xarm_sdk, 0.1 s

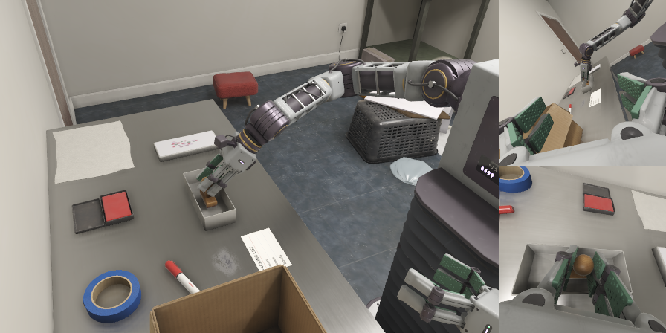R 596 -430 870, 66 -15 -73, -22 -98 0, 28. L 393 88 1004, 27 -96 -7, -90 -23 -37, 112. Camera 818 375 1542, -31 -74 -60, -92 39 0
right.set_servo_cartesian([596.2, -430.4, 870.0, -180.0, -42.8, -12.8])
right.set_gripper_position(213)
left.set_servo_cartesian([393.1, 87.6, 1004.4, -101.2, -67.9, -153.7])
left.set_gripper_position(850)

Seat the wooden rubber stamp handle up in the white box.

right.set_servo_cartesian([596.8, -429.7, 866.7, -179.9, -42.8, -12.8])
right.set_gripper_position(0)
left.set_servo_cartesian([392.9, 87.7, 1004.4, -100.9, -67.9, -153.9])
